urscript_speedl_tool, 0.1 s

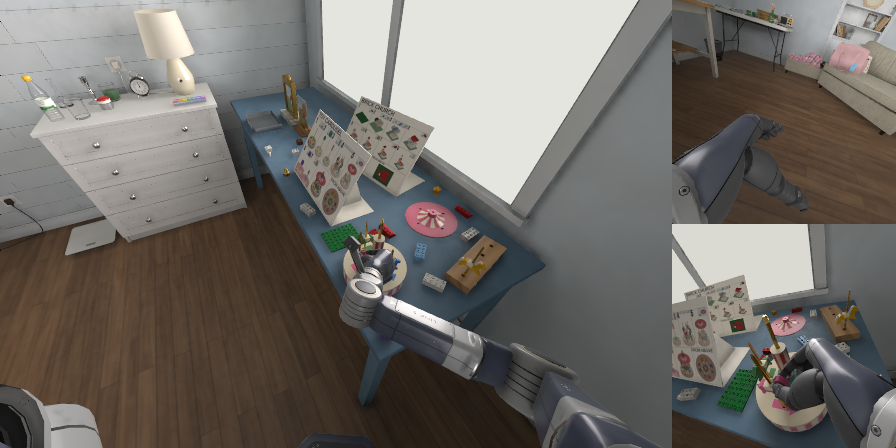R 78 560 441, -32 62 71, 91 -1 41, 1, tips 16 36 124, 16 58 125, 6 45 63, -10 43 56, -22 41 51. L -436 842 -44, -64 65 41, 54 0 84, 96, tips 15 12 123, 21 -106 124, 4 -106 125, -13 -107 122, -28 -104 102. Base. Head 3 45. Camera 1470, 0 71 71, 100 0 0

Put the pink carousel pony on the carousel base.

speedl(in_tool([-0.013, -0.008, 0.013, 0.00, 0.00, 0.00]), a=5) # right
rq_move(255) # right
set_thumb([0.000, 0.000, 0.000]) # right
set_index([0.000, 0.000, 0.000]) # right
set_middle([0.000, 0.000, 0.000]) # right
set_ring([0.000, 0.000, 0.000]) # right
set_little([0.000, 0.000, 0.000]) # right
speedl(in_tool([0.000, 0.000, 0.000, 0.00, 0.00, 0.00]), a=5) # left
rq_move(0) # left
set_thumb([0.000, 0.000, 0.000]) # left
set_index([0.000, 0.000, 0.000]) # left
set_middle([0.000, 0.000, 0.000]) # left
set_ring([0.000, 0.000, 0.000]) # left
set_little([0.000, 0.000, 0.000]) # left
set_base([0.000, 0.000, 0.00])
set_head([0.00, 0.00])
